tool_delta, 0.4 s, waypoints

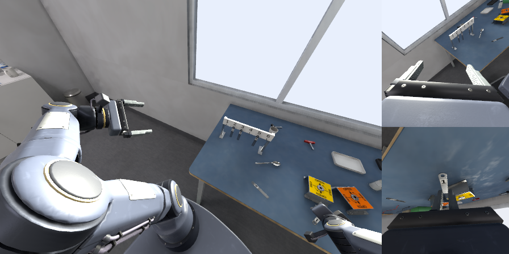R 555 628 110, 56 73 38, -48 -8 87, 13. L -181 327 369, 72 46 52, 35 42 -84, 110. Base. Camera 682, 0 72 70, 100 0 0

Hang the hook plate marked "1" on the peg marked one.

R522587476495501548495 L499500500500500500500 B500500500
